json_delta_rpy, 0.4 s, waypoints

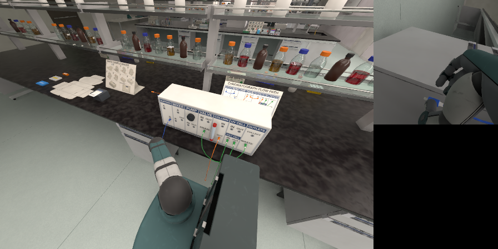R 357 -297 490, 9 -83 -55, 99 11 0, 15, tips 18 26 107, 17 68 107, 7 44 74. Base. Head -66 46. Camera -27 99 1559, 29 -64 -72, -91 -41 0

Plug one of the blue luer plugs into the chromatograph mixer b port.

{"arm": {"position": {"x": 20.9, "y": -41.8, "z": 3.0}, "rotation": {"roll": -2.9, "pitch": -1.0, "yaw": -1.4}, "thumb": {"thumb_x": 0.0, "thumb_y": 0.9, "thumb_z": 0.0}, "index": {"index_x": 0.0, "index_y": 0.6, "index_z": 0.8}, "middle": {"middle_x": 0.0, "middle_y": 0.0, "middle_z": 0.1}}, "base": {"forward": 0.1, "left": 0.0, "turn_left": 0.0}, "head": {"pan": 0.2, "tilt": 0.0}}
